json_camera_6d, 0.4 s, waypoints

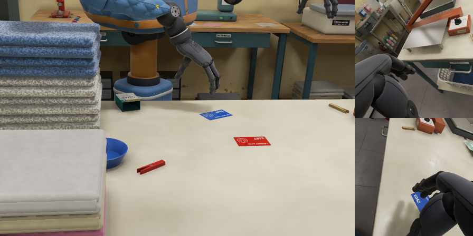R 57 -112 1322, -11 81 57, 93 29 -23, 96, tips 17 -13 122, 29 106 123, 6 107 125, -18 107 121. L 506 -389 1609, -4 93 37, -80 -26 55, 96, tips 17 13 122, 29 -106 124, 6 -107 125, -18 -107 121. Camera 470, 4 -93 -37
{"right": {"position": [0.057, -0.112, 1.322], "rotation": [0.350, -0.508, 0.787, 0.930, 0.288, -0.228], "gripper": 0.096, "thumb": [0.017, -0.013, 0.122], "index": [0.029, 0.106, 0.123], "middle": [0.006, 0.107, 0.125], "ring": [-0.018, 0.107, 0.121]}, "left": {"position": [0.506, -0.389, 1.609], "rotation": [-0.604, 0.275, -0.748, -0.796, -0.258, 0.547], "gripper": 0.096, "thumb": [0.017, 0.013, 0.122], "index": [0.029, -0.106, 0.124], "middle": [0.006, -0.107, 0.125], "ring": [-0.018, -0.107, 0.121]}}

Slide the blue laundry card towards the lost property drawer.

{"right": {"position": [0.057, -0.088, 1.323], "rotation": [0.261, -0.450, 0.854, 0.948, 0.284, -0.141], "gripper": 0.096, "thumb": [0.017, -0.013, 0.122], "index": [0.029, 0.106, 0.124], "middle": [0.006, 0.107, 0.125], "ring": [-0.018, 0.107, 0.121]}, "left": {"position": [0.506, -0.389, 1.609], "rotation": [-0.604, 0.275, -0.748, -0.796, -0.257, 0.548], "gripper": 0.096, "thumb": [0.017, 0.013, 0.122], "index": [0.029, -0.106, 0.124], "middle": [0.006, -0.107, 0.125], "ring": [-0.018, -0.107, 0.121]}}
